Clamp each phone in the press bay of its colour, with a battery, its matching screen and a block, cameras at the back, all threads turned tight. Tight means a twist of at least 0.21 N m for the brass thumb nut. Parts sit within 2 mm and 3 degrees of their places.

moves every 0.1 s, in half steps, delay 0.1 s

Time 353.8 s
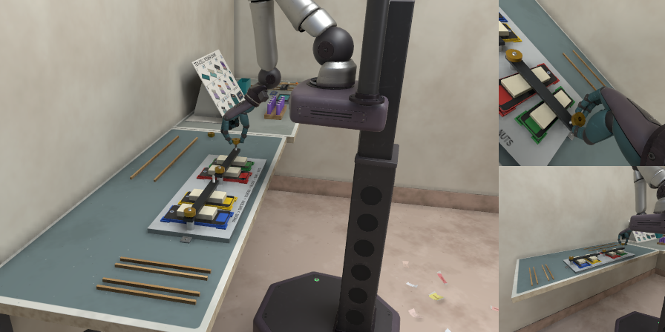C523 R489625596501600500400501495021t515526625i524563625m506561625r490542556l478541551e505486602

R502504500
R502506500
R502506500
R502510500
R502512502
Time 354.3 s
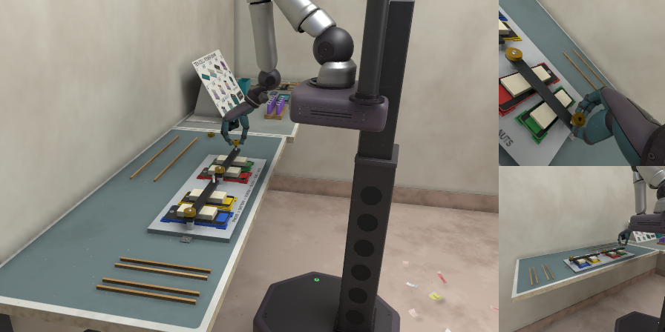C523 R489626596501600500400501495021t515526625i524563625m506561625r490542556l478541551e504488603

R502514502
R502512502
R502510500
R502508500
hold
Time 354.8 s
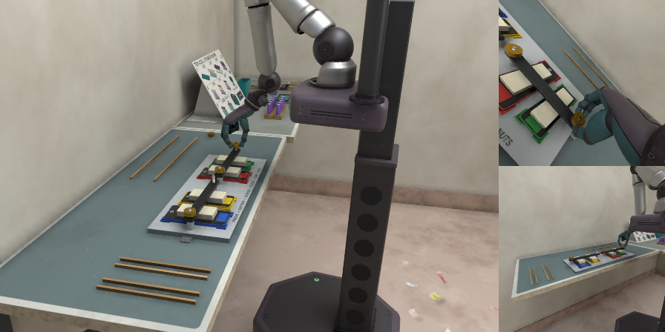C523 R489629596501600500400501495021t515526625i524563625m506561625r490542556l478541551e502490604

Rt500513497i498493498r500501500
hold
hold
R490500482t500508498i499496499m500497499
R477500468t500501500i500499500m500499500
R454500466t501499500i501502500m500502500
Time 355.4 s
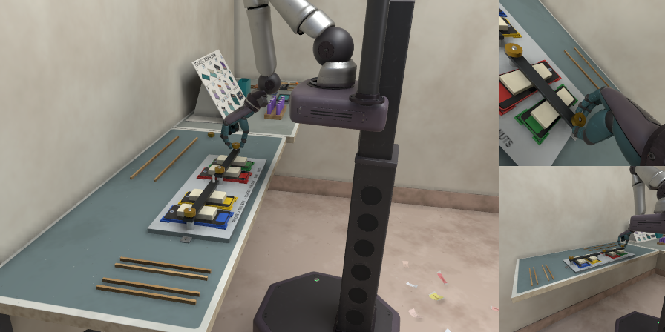C523 R488629595501600500400501495024t511523625i523561625m506561625r490543556l478541551e501491602

R436500476t503499500i501506500m500504500
R434500505500500502500t503500499i500509500m500511500r500499501l500499501
R445500532t500503498i500510500m500512500r500500503l501497503
R477498549t495506498r500499504l500498505
R511498555t491508499
